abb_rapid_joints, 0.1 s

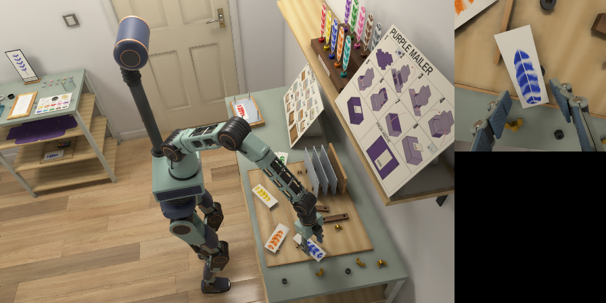R joints 40 51 -1 85 4 35 15, 502 -396 56, 14 -9 -99, 84 53 7, 64. Torso joints 426. Base. Camera 222 -1045 1399, 0 68 -73, 98 -14 -12
MoveAbsJ [39.6,51.3,-1.4,84.6,3.8,34.8,14.7], vmax, fine, tool0;
g_MoveTo 64.4;
Set_torso [426.3];
Set_base [0.0,0.0,0.0];

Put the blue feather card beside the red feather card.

MoveAbsJ [39.4,53.3,-1.4,84.8,3.9,32.4,14.8], vmax, fine, tool0;
